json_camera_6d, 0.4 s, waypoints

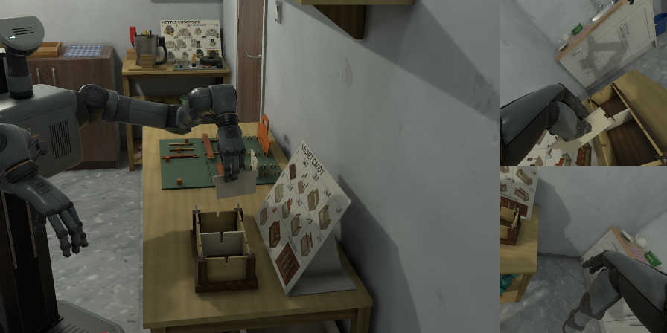R -399 145 1153, -2 92 40, 87 22 -44, 96, tips 17 -13 122, 29 106 123, 6 107 125, -18 107 121. L -60 24 1526, 1 93 37, -30 -35 89, 1, tips 16 -38 124, 24 -56 125, 6 -55 125, -14 -42 56. Base. Camera 879, 2 -91 -40
{"right": {"position": [-0.399, 0.145, 1.153], "rotation": [0.495, -0.339, 0.800, 0.869, 0.217, -0.445], "gripper": 0.096, "thumb": [0.017, -0.013, 0.122], "index": [0.029, 0.106, 0.123], "middle": [0.006, 0.107, 0.125], "ring": [-0.018, 0.107, 0.121]}, "left": {"position": [-0.060, 0.024, 1.526], "rotation": [-0.955, 0.114, -0.273, -0.295, -0.348, 0.890], "gripper": 0.001, "thumb": [0.016, -0.038, 0.124], "index": [0.024, -0.056, 0.125], "middle": [0.006, -0.055, 0.125], "ring": [-0.014, -0.042, 0.056]}, "base": [0.000, 0.000, 0.000]}

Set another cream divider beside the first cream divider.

{"right": {"position": [-0.399, 0.145, 1.153], "rotation": [0.494, -0.341, 0.800, 0.869, 0.218, -0.444], "gripper": 0.096, "thumb": [0.017, -0.013, 0.122], "index": [0.029, 0.106, 0.124], "middle": [0.006, 0.107, 0.125], "ring": [-0.018, 0.107, 0.121]}, "left": {"position": [-0.085, 0.097, 1.444], "rotation": [-0.992, 0.052, -0.111, -0.123, -0.353, 0.927], "gripper": 0.000, "thumb": [0.018, -0.051, 0.119], "index": [0.024, -0.049, 0.122], "middle": [0.006, -0.049, 0.121], "ring": [-0.014, -0.043, 0.056]}, "base": [0.000, 0.000, 0.000]}
